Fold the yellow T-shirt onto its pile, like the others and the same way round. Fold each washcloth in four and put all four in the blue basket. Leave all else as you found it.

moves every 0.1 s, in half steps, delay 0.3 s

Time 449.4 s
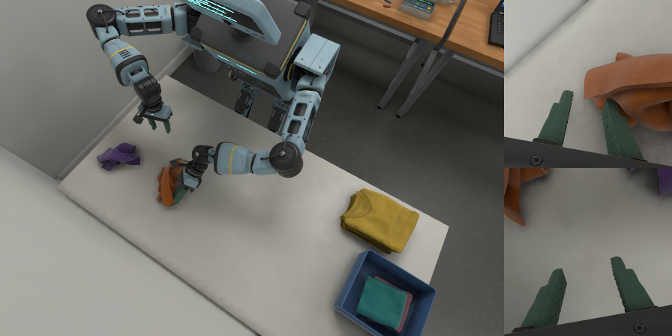C566 R409752404496599486404500526050e368685475 L425766335443558442479558579033e527710348

L494506492
L494504492
L496504496
hold
L500500500
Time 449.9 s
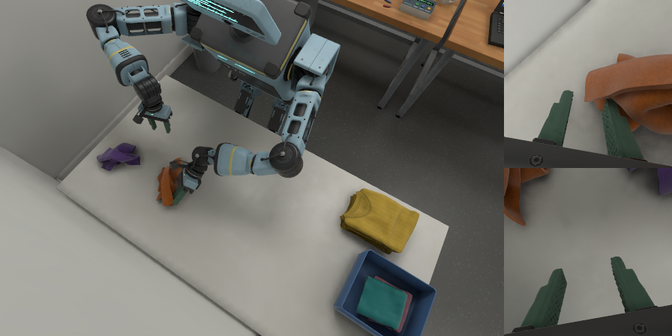C566 R409752404496599486404500526050e368685475 L424767333442557442479558578033e527711348

L500500500500500500483
hold
L500500500
hold
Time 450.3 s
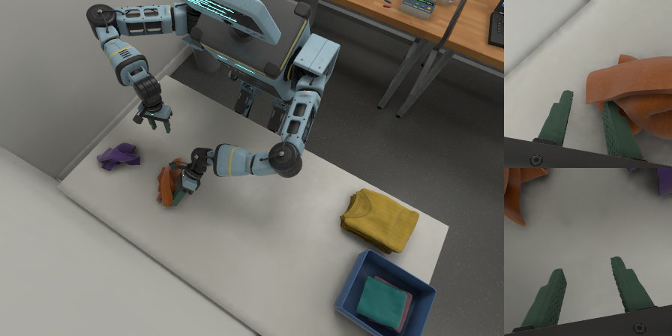C566 R409752404496599486404500526050e368685475 L424767333442557442479558578033e527711348

L500500500500500500484
hold
hold
hold
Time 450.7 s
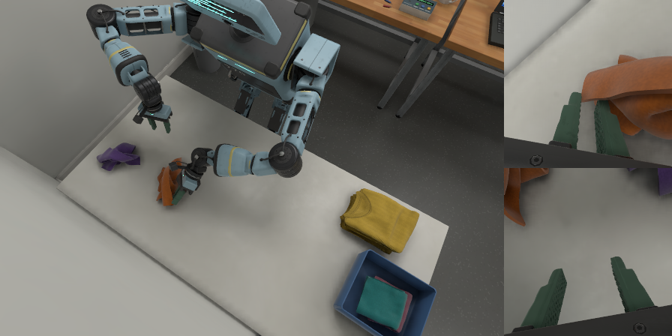C566 R409752404496599486404500526050e368685475 L424767333442557442479558578016e527711348

hold
hold
hold
hold
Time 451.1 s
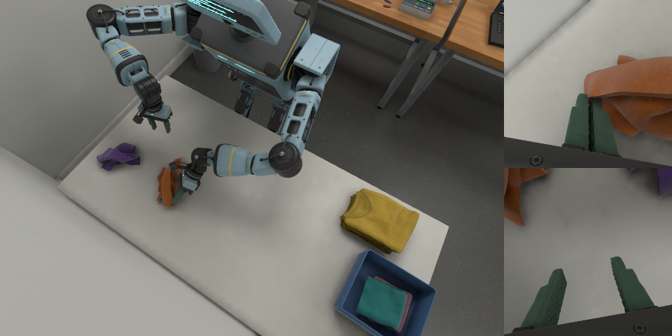C566 R409752404496599486404500526050e368685475 L424767333442557442479558578002e527711348

hold
R510502493499504501500 L503494497504500496500
R518502484497508503500 L506488497510500490500
R525504479497510503500 L508482494515502487500
R529506475497512503500 L510480495516502485500
R533508471497514503500 L513476495518502481500
R534510469497516503500 L514476497520500478500e493454499
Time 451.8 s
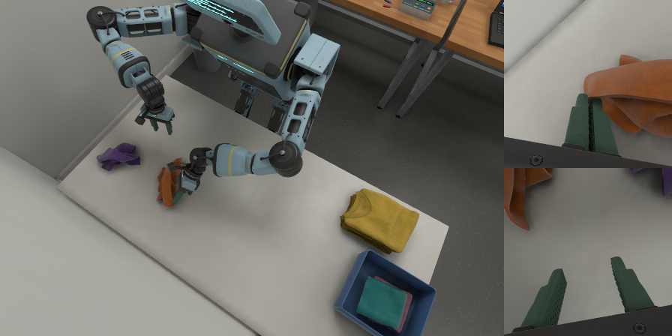C566 R412752402494599485405499530050e369685472 L425765332445563445482555581002e527709348

R533510468494518503500e524496448 L514474497522500477500e494456500
R531510466494516503500 L514476497522502477500e489462503
R529510466496514502500 L515476498523502478500e492474503
R527512468496514502500 L514476499523502478500e487482505
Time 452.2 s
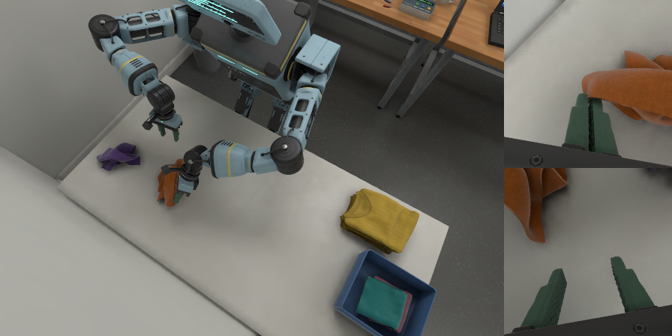C566 R419754395490598484409498541050e373685462 L427760331454577455490545588002e527701347

R522512471496514502500 L514480499519502480500e486484506
R516510474494512500500 L511480500516502482500
R513510480497510500500 L510486501515500487500
R509508484497508500500 L508490500511500488500
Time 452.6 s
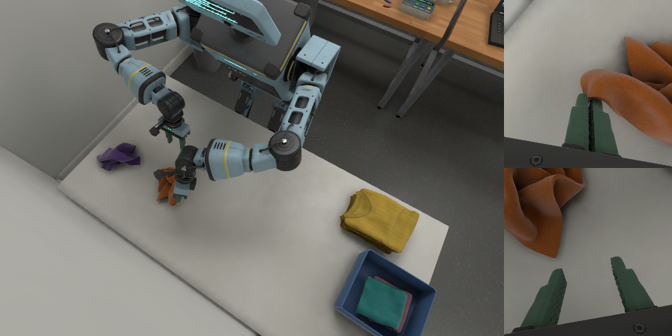C566 R425757388487597482414498551050e378685451 L431755331468590470498531595002e525695348

R507502490 L504494498507500493500
L501498501
hold
hold
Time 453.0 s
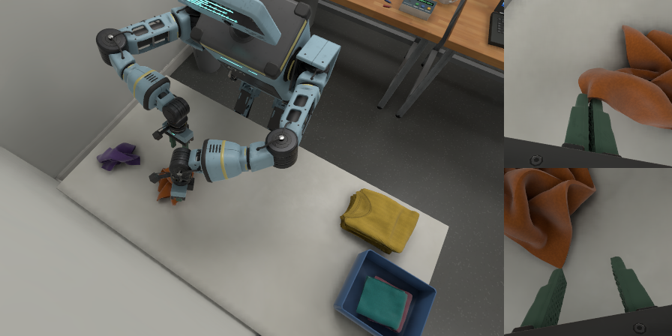C566 R428759384485597481418499557050e381686446 L433752331477595479501522597002e522692349

hold
R503500497503492500500
R507502493506484500500
R511502491507480501500
R512500490509476503497
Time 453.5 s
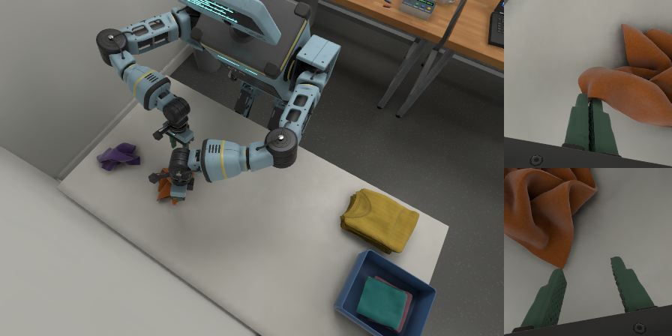C566 R428758384485597481418499557050e381686446 L433752331477595479501522598002e522692349

R514500488510472501500
R514502488511470500500
R514502488511468500500
R512502487510468501500
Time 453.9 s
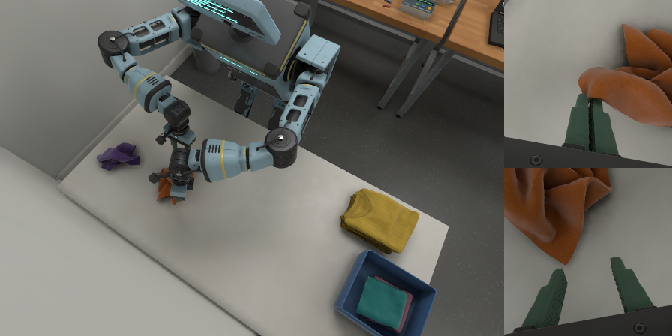C566 R430759382487598484411496545047e383686443 L433752331477595479501522598002e522692349

R514506485510468501500
R512508487510466501496
R509512487508466500500
R507516487508470500500
